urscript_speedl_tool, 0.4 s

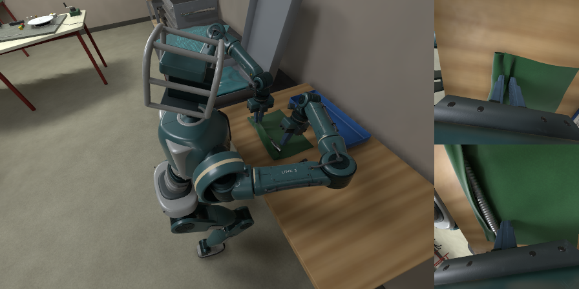R 240 687 578, -32 94 -14, 89 35 30, 0. L 148 676 721, -2 100 0, 95 2 32, 12. Base. Camera 710, -6 76 65, 100 7 0

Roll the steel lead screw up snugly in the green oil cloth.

speedl(in_tool([0.000, -0.026, 0.015, 0.00, 0.00, 0.00]), a=5) # right
rq_move(255) # right
speedl(in_tool([0.000, 0.000, 0.000, 0.00, 0.00, 0.00]), a=5) # left
rq_move(227) # left
set_base([0.000, 0.000, 0.000])
